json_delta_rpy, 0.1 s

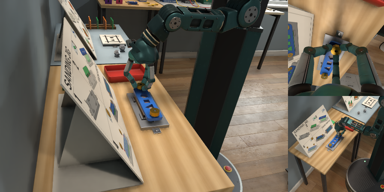R 254 -304 57, 0 0 -100, -31 95 0, 24, tips 0 -20 151, 18 10 151, -17 10 151. Base. Camera 949 -176 432, -85 -14 -51, -21 97 9

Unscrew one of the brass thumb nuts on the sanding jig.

{"arm": {"rotation": {"roll": 0.0, "pitch": 0.1, "yaw": -1.5}, "grip": 0.17, "thumb": {"thumb_x": 0.0, "thumb_y": -1.2, "thumb_z": 0.3}}}
